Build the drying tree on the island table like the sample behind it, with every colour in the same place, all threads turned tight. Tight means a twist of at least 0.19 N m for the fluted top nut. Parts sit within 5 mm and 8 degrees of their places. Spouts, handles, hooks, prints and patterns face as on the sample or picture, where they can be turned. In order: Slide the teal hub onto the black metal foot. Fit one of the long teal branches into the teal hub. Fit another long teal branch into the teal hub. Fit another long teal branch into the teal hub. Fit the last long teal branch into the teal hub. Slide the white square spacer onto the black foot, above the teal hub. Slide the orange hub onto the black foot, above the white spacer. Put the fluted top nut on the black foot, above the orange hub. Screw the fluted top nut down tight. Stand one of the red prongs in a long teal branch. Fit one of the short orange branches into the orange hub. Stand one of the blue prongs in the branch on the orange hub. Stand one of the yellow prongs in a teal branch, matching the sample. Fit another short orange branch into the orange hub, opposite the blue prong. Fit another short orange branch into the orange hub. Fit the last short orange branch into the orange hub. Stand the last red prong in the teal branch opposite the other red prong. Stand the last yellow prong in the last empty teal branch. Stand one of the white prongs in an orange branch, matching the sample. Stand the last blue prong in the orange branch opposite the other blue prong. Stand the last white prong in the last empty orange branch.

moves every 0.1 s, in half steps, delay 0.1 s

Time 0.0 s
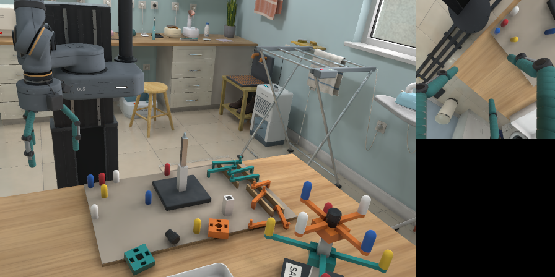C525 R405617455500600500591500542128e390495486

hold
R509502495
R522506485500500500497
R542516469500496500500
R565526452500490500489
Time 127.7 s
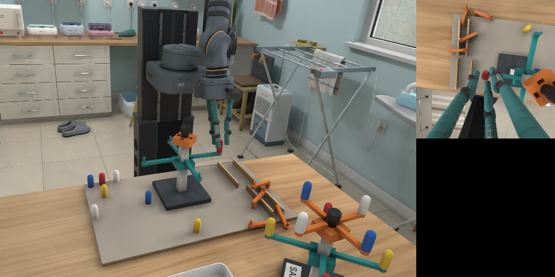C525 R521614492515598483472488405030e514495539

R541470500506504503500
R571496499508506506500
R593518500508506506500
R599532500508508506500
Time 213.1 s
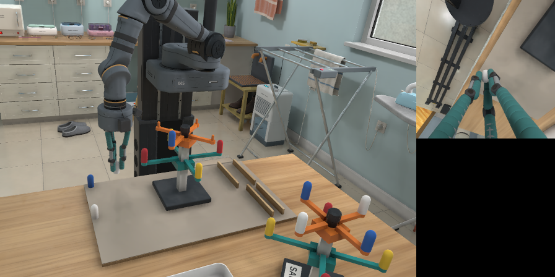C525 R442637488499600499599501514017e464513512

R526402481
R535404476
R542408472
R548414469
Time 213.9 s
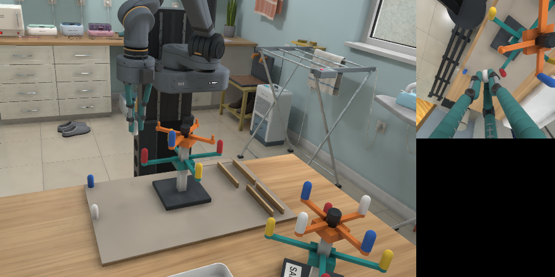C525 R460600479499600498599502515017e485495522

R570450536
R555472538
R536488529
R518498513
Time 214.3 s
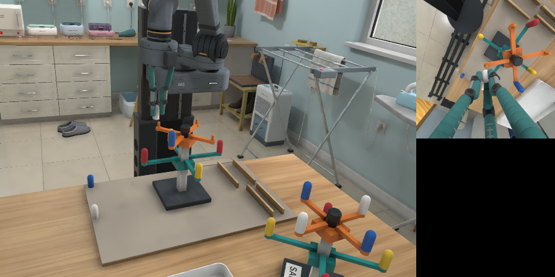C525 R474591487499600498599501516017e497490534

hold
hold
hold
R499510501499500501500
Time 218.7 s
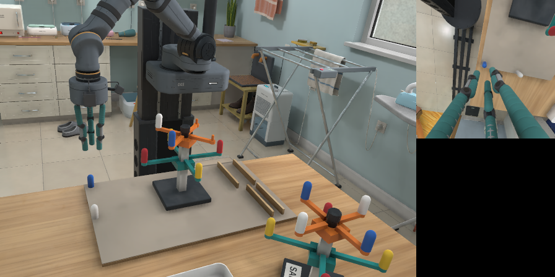C525 R425625480499600501598501479029e456512510

R490586498499514501500e475560479
R496570498499510501500e482546484
R499550499497506500500e486534491
R500528500497504500500
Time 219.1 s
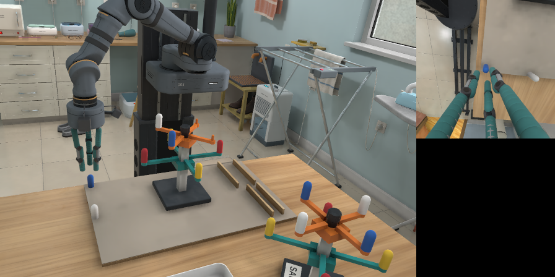C525 R423641479500600500596500471029e451523506

hold
hold
hold
R501518499
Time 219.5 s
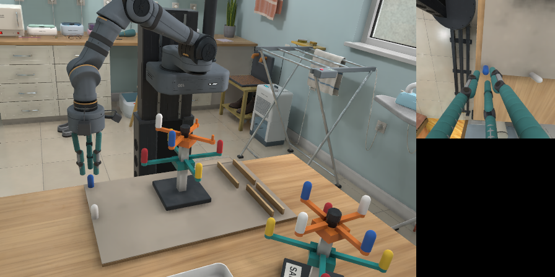C525 R423642480499600499596500471029e451523506

R503536500
R503544500
R500540500
R500524500
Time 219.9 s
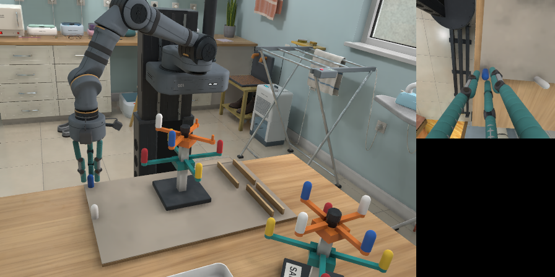C525 R424649479500600500596500471029e450528505

hold
hold
R500498500500500500480
hold
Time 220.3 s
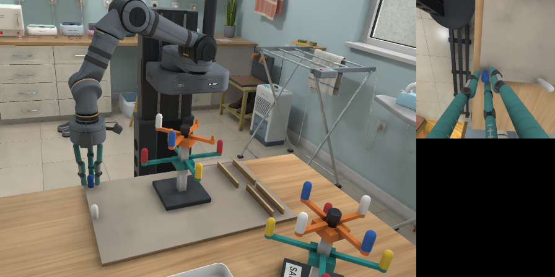C525 R423651479499600499596500471029e449530504

hold
R500502500
hold
hold
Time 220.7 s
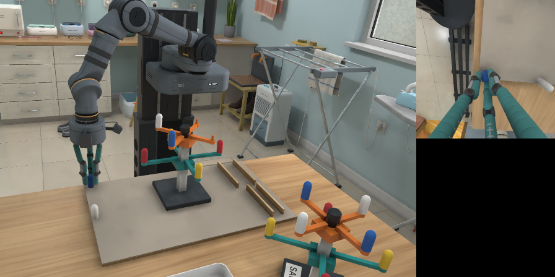C525 R423651479499600499596500471018e449530504

hold
hold
hold
hold
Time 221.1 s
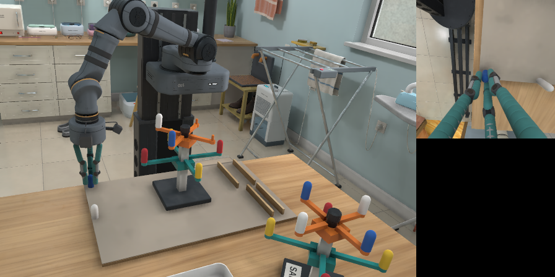C525 R423651479499600499596500471017e449530504

R500498500
R500482500
R501460501
R510432507
R519412512501502499500
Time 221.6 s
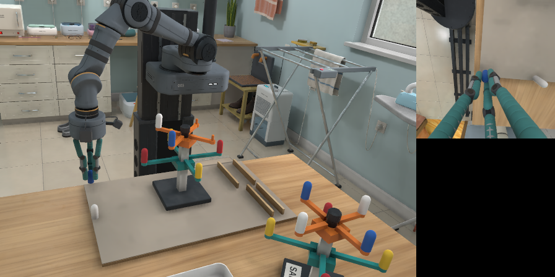C525 R424645480499600499596500471017e450527505

R533408518
R547414524503502500500
R559420530503502500500
R567426536
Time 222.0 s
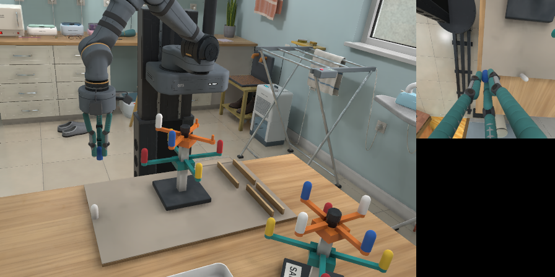C525 R434623485499600499595501469017e464508515

R572436539501502499500
R574442540
R579444541503502497500
R582446538503502497500
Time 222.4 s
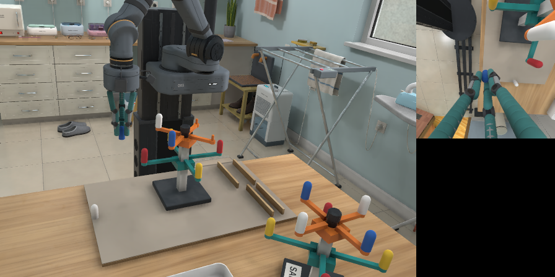C525 R448611493499600499595501468017e476499524

R585448535
R587452531503502500500
R591456524
R596458517501502499500
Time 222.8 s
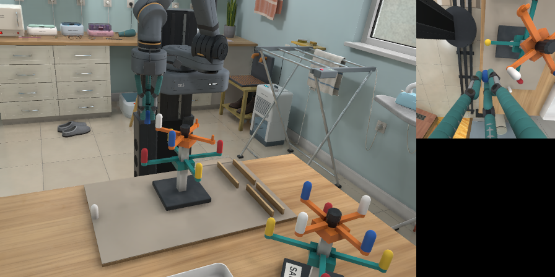C525 R466600500499600500594501467017e492491536

R597464507
R599470500501502499500
R599476492
R594482489500502497500
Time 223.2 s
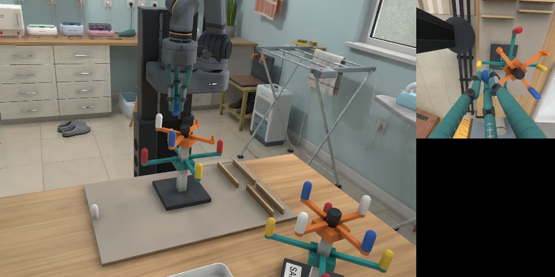C525 R488592501498600500594502465017e505487547

R574492491
R548498493
R521500496
hold
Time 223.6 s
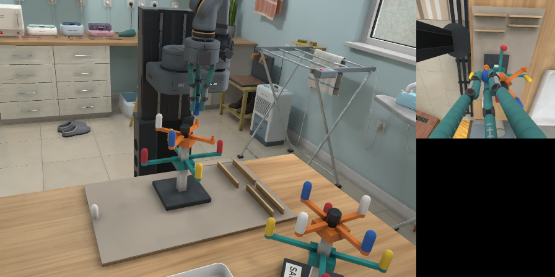C525 R502591500499600500594501465017e511487550

R500500500
hold
R500502500
R500512500
R500522500501500499500
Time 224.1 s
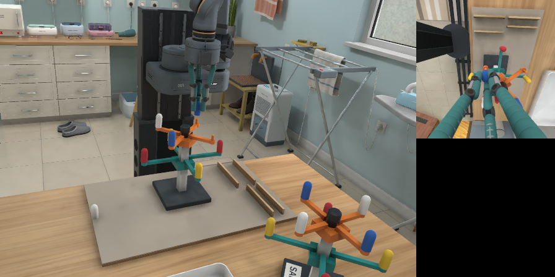C525 R502591500500600500594500465017e511487550

R500520500499500499500
R499516499
R501514504491500503500
R501514507486500505500
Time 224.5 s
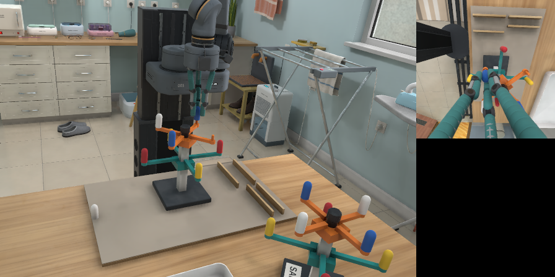C525 R502595500501600499594499465017e511488549

R501516504486500505500
R500520503490500504500
R500522500
R500522500
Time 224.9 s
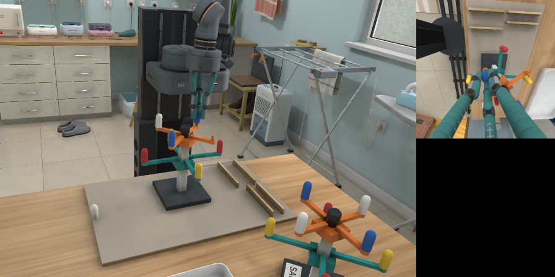C525 R502599501497599489594499465017e513487553

R499520499500500500500
R499514499
R499506496509500497500
R497498491519500493500
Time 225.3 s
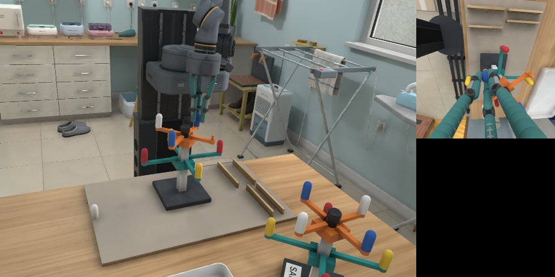C525 R502600501497599489594498465017e512488550

R496492490521500491500
R497488491519500493500
R497494494510500496500
hold
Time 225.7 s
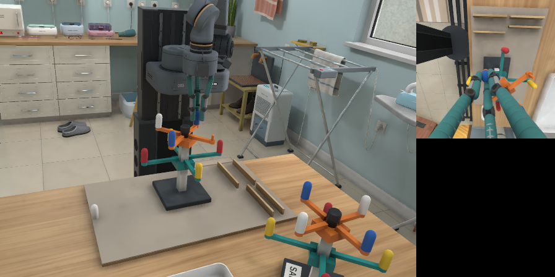C525 R502598500502600503594499465017e509489543

hold
R500502500499500501512
hold
hold
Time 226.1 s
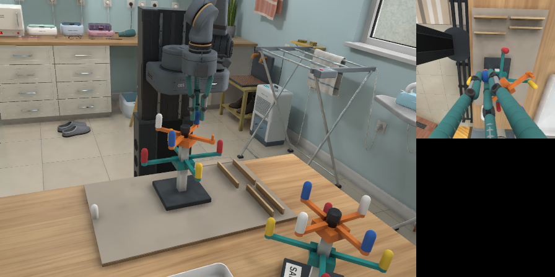C525 R502598499503600503593499465017e509489543

hold
hold
hold
R500496500
R500478500
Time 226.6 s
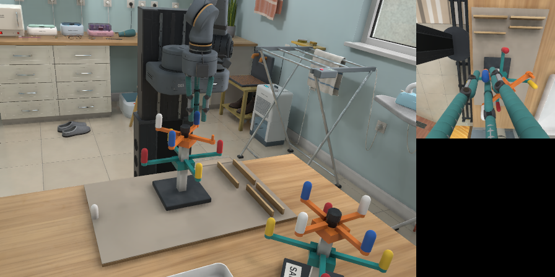C525 R502598499503600503593499465029e509489543

R499462499
R489460491
R477466478
R452478458501498499500
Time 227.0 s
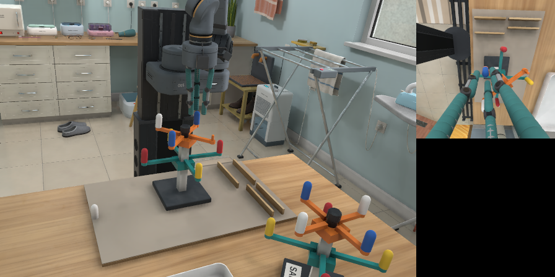C525 R500591498503600503594499465029e509488545

R430488437500496500500
R417494427500494500500
R417496427500494500500
R417498427497494500500
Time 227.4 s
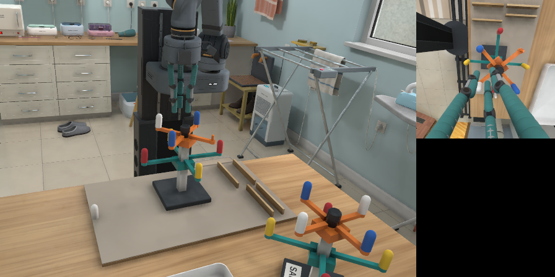C525 R487588486503600504594499467029e501490535

R417500427496494501500e451526436
R417502427496492501500
R419508428497492503500
R419518428497494503500
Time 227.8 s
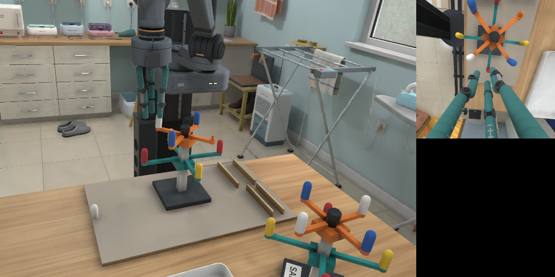C525 R467588469502600503596499473029e486497516

R419530428497494500500
R426548436497494500500
R434562441496494501500
R448570450494492503500
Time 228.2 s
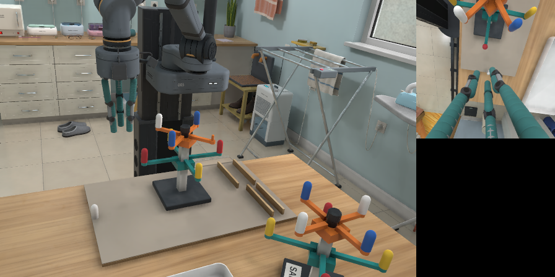C525 R450596454502600503597499477029e472508501

R459574459496494501500
R468578469496494501500
R474584475496494501500
R482586481496494501500
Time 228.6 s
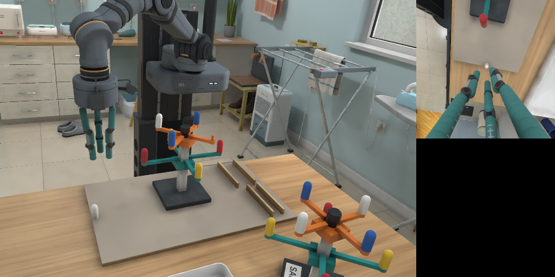C525 R441613446501600502598499482029e464520493

R486588485496494501500
R490590490497494503500
R496588493497496503500e498560483
R499572496497496500500
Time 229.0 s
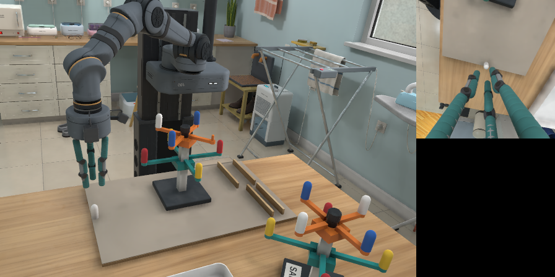C525 R438630443500600501599500486029e461529489

R503552500497496500500
R501526501
R501508499
R501500499
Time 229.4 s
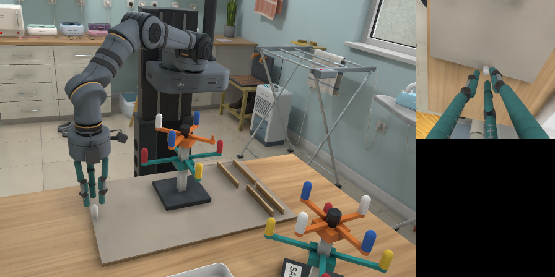C525 R437642443500600500599500489029e461537487

hold
R500502500
R500518500
R500536500499500501500
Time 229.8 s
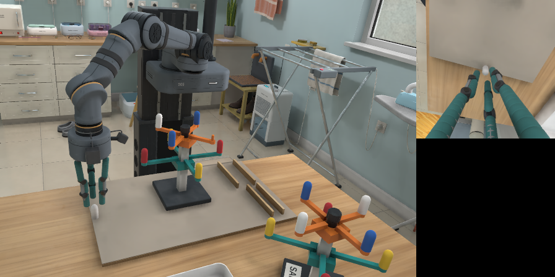C525 R438642442500600500599500489029e461537487

R503544500
R503538500
R500522500
hold
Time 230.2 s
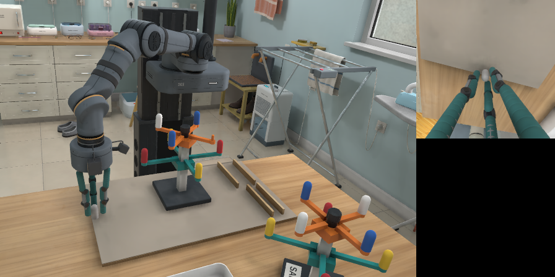C525 R438650442500600499599500489029e461543486

hold
R500498500500500500480
hold
R499500499
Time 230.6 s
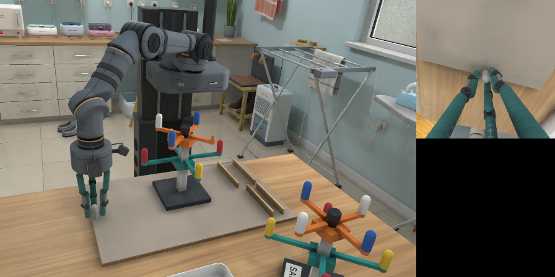C525 R438651443500600499599500489025e461543486

hold
hold
hold
hold
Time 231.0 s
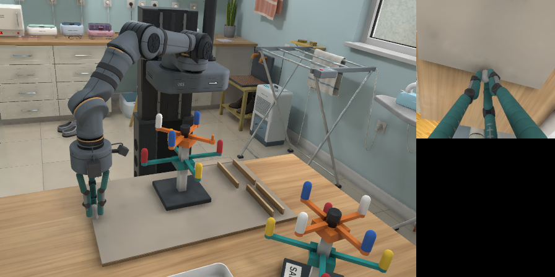C525 R438651442500600499599500489018e460543486

hold
hold
hold
R500498500
R500480500
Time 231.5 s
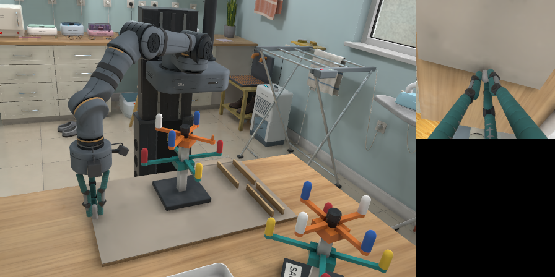C525 R438651442500600499599500489017e460543486

R503454500
R516426499500502500500
R530408497
R551406493503502500500
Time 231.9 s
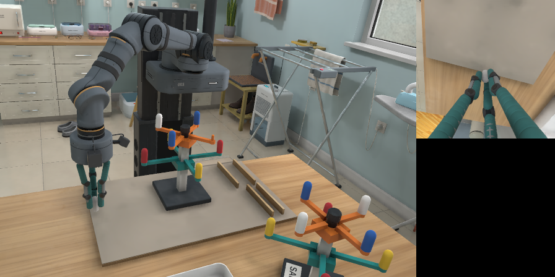C525 R440639442500600498599500488017e464532488

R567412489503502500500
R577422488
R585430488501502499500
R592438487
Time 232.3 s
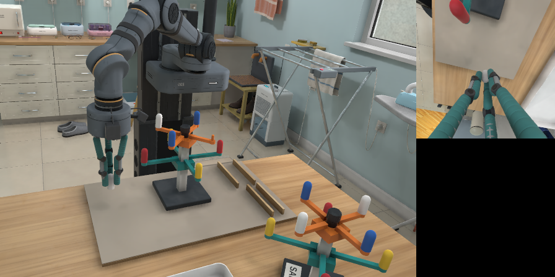C525 R455620440499600499599501486017e476521491

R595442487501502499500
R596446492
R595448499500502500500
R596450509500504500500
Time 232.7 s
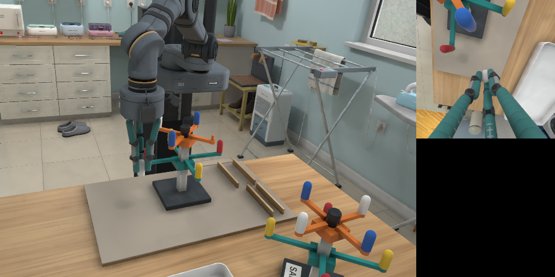C525 R473609438500600499599500485017e486516493

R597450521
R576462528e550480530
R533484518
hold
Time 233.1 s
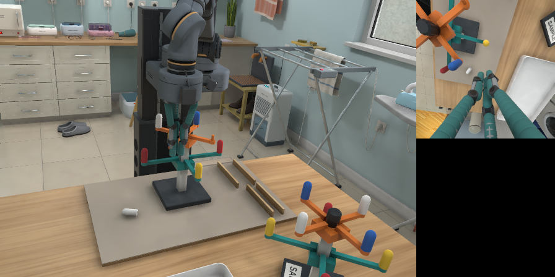C525 R493599442500600499599500484009e499510499

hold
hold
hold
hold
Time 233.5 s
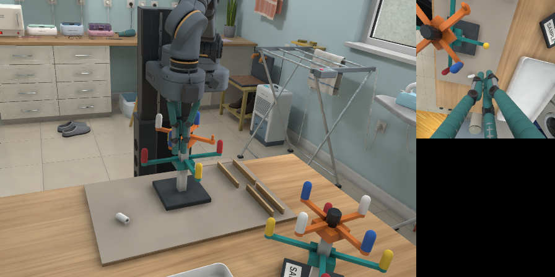C525 R493598442500600499599500483009e499510500

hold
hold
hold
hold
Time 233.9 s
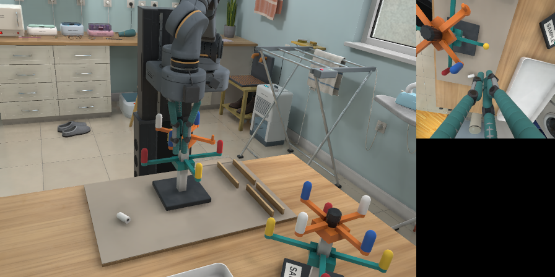C525 R493598442500600499599500484009e499510500

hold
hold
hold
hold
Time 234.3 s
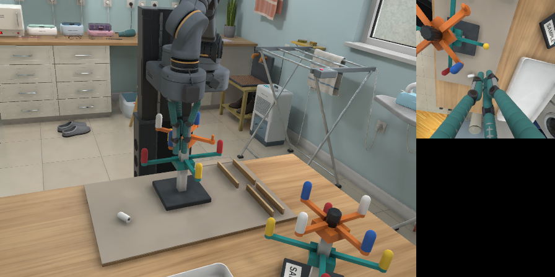C525 R493598442500600499599500484009e499510500

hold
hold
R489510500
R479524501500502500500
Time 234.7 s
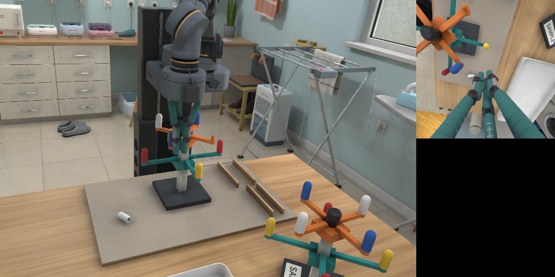C525 R493598442500600499599500484009e499510500

R472534502500510500500
R469536502499518499503
R472536502499526499500
R472534502500534500505
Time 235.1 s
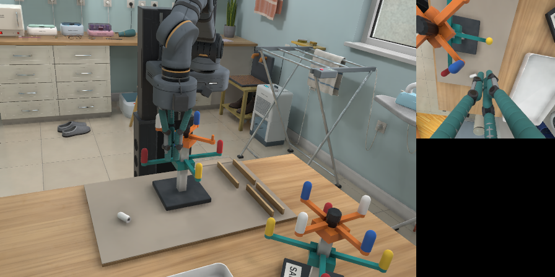C525 R488605443500600499597500477009e496512498

R474532502500538500500
R475532499499538499500
R474532502499538499503
R474532502499538499505
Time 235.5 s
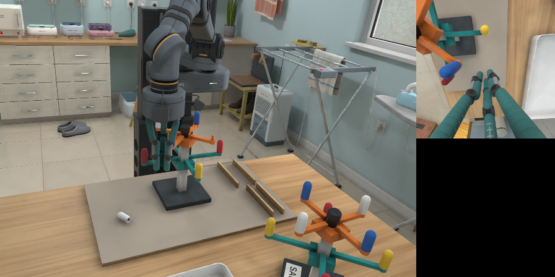C525 R482612443501600499587499451014e493516497

R474532502500538500500
R473532501500538500503
R475532499499538499500
R474532502499538499500
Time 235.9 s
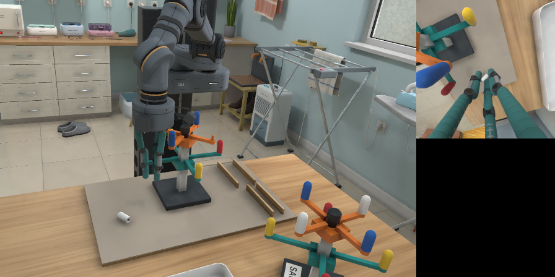C525 R475621443501600498566498425022e488521495

R474532502500538500500
R474532502500538500505
R474532502500538497500
R476532501500538497504
